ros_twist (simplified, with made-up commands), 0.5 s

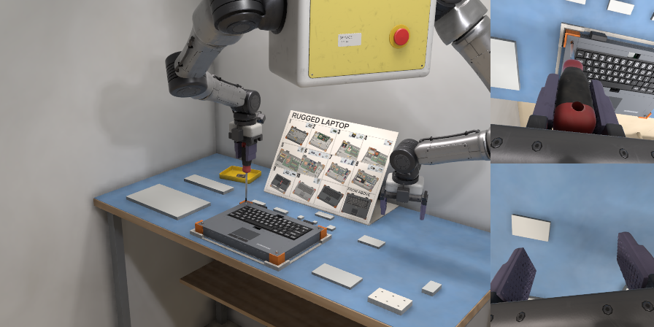R 172 -282 120, 14 -11 -98, -62 -79 0, 94. L 552 53 199, 0 0 -100, -86 -51 0, 31. Base. Camera -1161 608 829, 89 -29 -34, -31 -95 -1

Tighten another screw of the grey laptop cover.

right_twist: {linear: {x: 0.000, y: 0.000, z: 0.000}, angular: {x: 0.00, y: 0.00, z: 0.00}}
right_gripper: {position: 0.094}
left_twist: {linear: {x: -0.002, y: 0.000, z: 0.000}, angular: {x: -0.01, y: 0.01, z: -2.25}}
left_gripper: {position: 0.022}
cmd_vel: {linear: {x: 0.000, y: 0.000}, angular: {z: 0.000}}
